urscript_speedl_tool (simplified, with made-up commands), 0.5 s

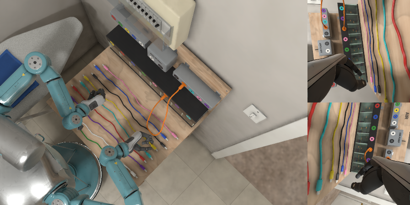R -15 1379 139, 75 62 -22, 32 -5 95, 7, tips 15 31 124, 16 63 125, 6 44 74. L -272 1393 395, -15 64 76, -96 9 -27, 7, tips 15 -31 124, 15 -62 125, 6 -44 74. Base. Camera 1486, 0 97 24, 100 0 0

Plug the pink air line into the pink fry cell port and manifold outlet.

right: speedl(in_tool([0.041, 0.068, 0.093, 0.42, -0.04, 0.32]), a=5)
right: rq_move(235)
right: set_thumb([0.000, 0.000, 0.000])
right: set_index([0.000, 0.000, 0.000])
right: set_middle([0.000, 0.000, 0.000])
left: speedl(in_tool([-0.027, -0.033, 0.137, -0.48, -0.07, -0.32]), a=5)
left: rq_move(236)
left: set_thumb([0.000, 0.000, 0.000])
left: set_index([0.000, 0.000, 0.000])
left: set_middle([0.000, 0.000, 0.000])
set_base([0.000, 0.000, 0.000])
